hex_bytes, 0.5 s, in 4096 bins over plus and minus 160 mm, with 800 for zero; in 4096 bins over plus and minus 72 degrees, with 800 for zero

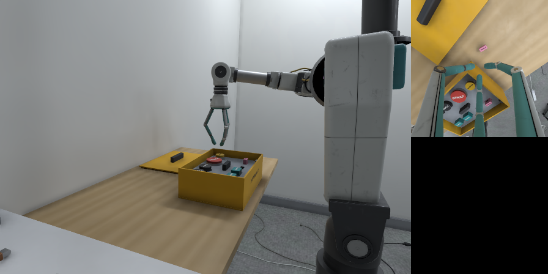R 64 224 1046, 1 100 -2, 99 -1 -14, 27, tips 0 -20 199, 17 10 200, -17 10 200. Base. Camera 343, 0 19 98, 100 -2 0

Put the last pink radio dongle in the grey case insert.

9787B3A4D80280A80DD96800800800800800800800800800800800800
